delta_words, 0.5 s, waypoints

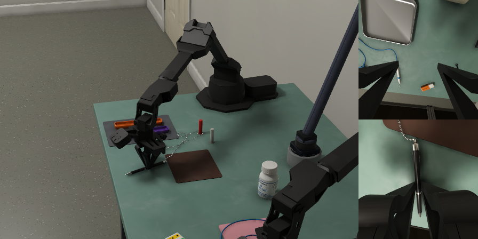R -91 970 1499, -3 100 1, 54 2 -84, 8. L 197 832 846, 2 100 0, 34 -1 -94, 66. Camera 1782, 0 48 88, 100 0 0

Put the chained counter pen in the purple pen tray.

R right 3 up 54 away 48 tipaway 1 cw 7 close 3 L right 0
